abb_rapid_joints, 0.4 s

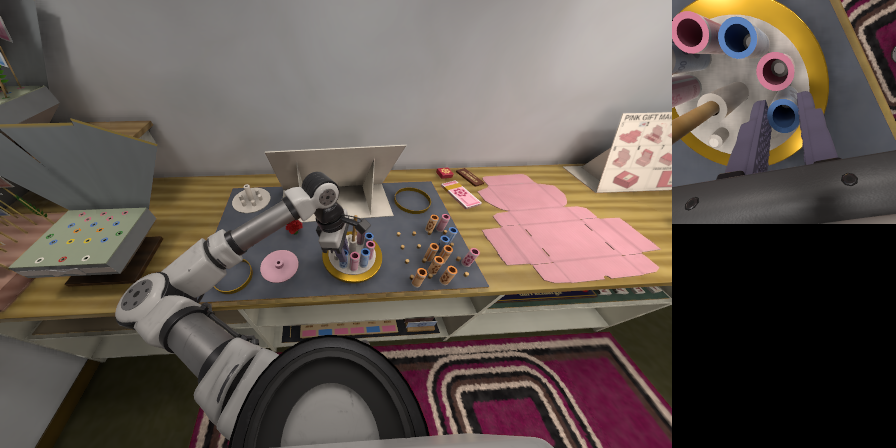R joints -64 76 83 127 86 93 44, 607 -45 91, -8 -25 -97, -95 30 0, 23. Torso joints 625. Base. Head -3 48. Camera 249 -4 615, 67 -4 -74, -5 -100 0
MoveAbsJ [-64.1,76.2,82.8,127.0,86.1,93.4,44.4], vmax, fine, tool0;
g_MoveTo 22.7;
Set_torso [625.5];
Set_base [0.0,0.0,0.0];
Set_head [-3.0,48.0];

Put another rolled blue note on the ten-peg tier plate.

g_MoveTo 37.7;
